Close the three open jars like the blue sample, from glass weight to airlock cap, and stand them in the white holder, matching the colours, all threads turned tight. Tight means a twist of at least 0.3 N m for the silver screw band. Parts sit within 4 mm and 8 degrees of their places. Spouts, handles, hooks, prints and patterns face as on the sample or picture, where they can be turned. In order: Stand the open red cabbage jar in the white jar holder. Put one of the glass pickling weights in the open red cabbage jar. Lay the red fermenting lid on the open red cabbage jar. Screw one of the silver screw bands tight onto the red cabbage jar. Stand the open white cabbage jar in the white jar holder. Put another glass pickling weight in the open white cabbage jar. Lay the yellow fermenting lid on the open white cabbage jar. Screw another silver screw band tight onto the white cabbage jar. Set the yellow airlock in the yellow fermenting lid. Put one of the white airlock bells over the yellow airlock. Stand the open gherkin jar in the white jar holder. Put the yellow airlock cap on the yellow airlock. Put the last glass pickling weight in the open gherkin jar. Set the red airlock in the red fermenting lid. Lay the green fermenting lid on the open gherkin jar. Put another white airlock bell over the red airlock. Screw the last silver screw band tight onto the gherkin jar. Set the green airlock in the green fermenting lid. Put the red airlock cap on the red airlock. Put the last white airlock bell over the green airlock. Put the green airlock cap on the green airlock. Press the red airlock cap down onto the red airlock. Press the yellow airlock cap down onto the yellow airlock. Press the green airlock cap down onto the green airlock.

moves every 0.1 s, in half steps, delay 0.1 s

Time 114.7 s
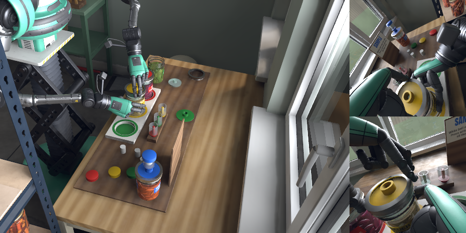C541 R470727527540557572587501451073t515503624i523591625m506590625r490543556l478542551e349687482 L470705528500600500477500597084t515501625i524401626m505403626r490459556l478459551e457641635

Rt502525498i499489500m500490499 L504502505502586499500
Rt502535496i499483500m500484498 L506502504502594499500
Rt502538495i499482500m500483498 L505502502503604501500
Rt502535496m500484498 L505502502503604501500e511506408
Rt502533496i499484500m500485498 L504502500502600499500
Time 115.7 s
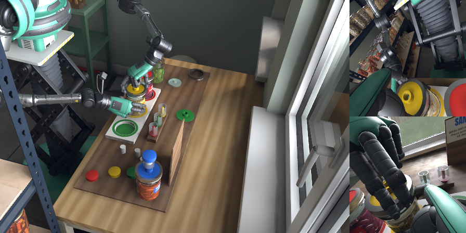C541 R470727527540557572587500451072t515504624i524591626m506591625r490543556l478542551e349687482 L472706529500600499593500538084t515501625i524401626m506403626r490457556l478459551e459642607

Rt501526498
Rt501523499i499489500m500490499 Lt499471500i498510502m501514500
Rt501522499 Lt500488501i499504501m501506500
Lt500501500i500499500m500499500
Rt501523498 Li500499500m500499500
Lt500501500i500499500m500498500
Lt500502500m500498500
Lt500505500m500496500
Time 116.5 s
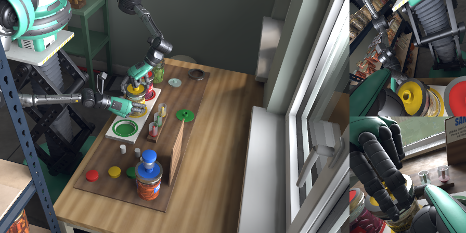C541 R470727527540557572587500451073t515503624i524592625m506591625r490543556l478542551e349687482 L472706529500600500594500535089t515503624i524399626m505400626r490457556l478459551e459642606

Rt501521499 L501500502502484499500t500507499i500498499m500495500r500501502l501502503
Rt500519500i499491501m501492500 L501500502502462499500i500496499r500502506l501502505e503498542
Rt500517500i499492501m501493500 L499500503500434500500t500503499i499496498r500501505l500501504
Rt500516500 L498500501500414500500i499495499m501500500r501503504l500500502
Rt501521499i499489500m500490499 L496498502498400501500r500502504l500500502e493494596
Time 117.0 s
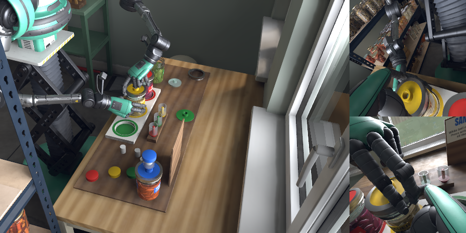C541 R470727527540557572587500451073t515503624i524592626m506592626r490543556l478542551e349687482 L472706529501600501578499563096t515510623i524396625m506394626r490459561l478460555e460642613

Rt502531497i499484500m500485498 L496500500497394499500i499496499
Rt502536496i499482500m500483498 L494498501497396499500i500499500r500500502
Rt502534496m500484498 L493498499498406501500i500502501r500499501l501500502
Rt502531497i499484500m500485499 L492498497498412501500r500499501e484518535
Rt502530497i499485500m500486499 L492500497498408501500r500499501e468568522
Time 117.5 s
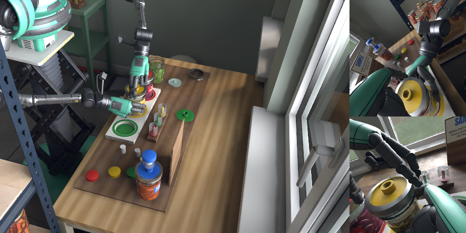C541 R470727527540557572587501451072t514504624i524592626m506591625r490543556l478542551e349687482 L471706529500600501503499600096t515511623i524393624m506395626r490460565l479461558e458639633

Rt502529497 L497500497500400500500l500500501e461592506
Ri499486500m500487498 L501498497500390500500i500501500r500500501
Rt502528497 L499500494499384498500
Rt502527498m500487499 L499498494499386498500
Rt502526498 L499498494501394497500
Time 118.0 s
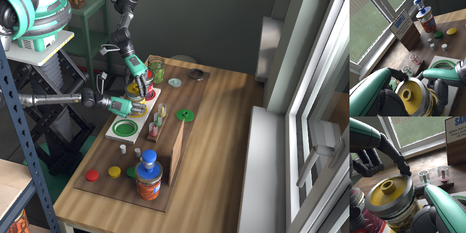C541 R470727527540557572587501451072t515504624i524592625m506591625r490543556l478542551e349687482 L470706528500600499423500563096t515511623i524395624m506395626r490460566l479461559e451656632

Rt502523498i499488500m500489499 L501500497502412499500
Rt502522499i499489500m500490499 L499502498502432499500e492522434
Rt502520499 L498502501503458501500
Rt501519499i499490500m500491499 L498500501503480501500
Rt501518500i499491501m500492500
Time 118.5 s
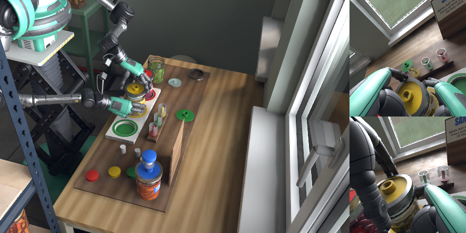C541 R470727527540557572587501451073t515503624i524592625m506591625r490543556l478542551e349687482 L470705527500600499400500508096t515511623i524395624m506395626r490460566l479461559e448664616

Rt501517500
L500500500
Rt502523499i499488500m500490499
Rt503532497i499484500m500485498
Rt503535496i499482500m500484498
Rt503534496i499483500
Rt503532496i499484500m500485498
Rt502531497i499485500m500486499
Rt502529497
Rt502526498i499487500m500488499
Rt502525498 Lt500493501i500507501m500502500
Rt502524498i499488500m500489499 L500500500t500491501i500509501m500508500
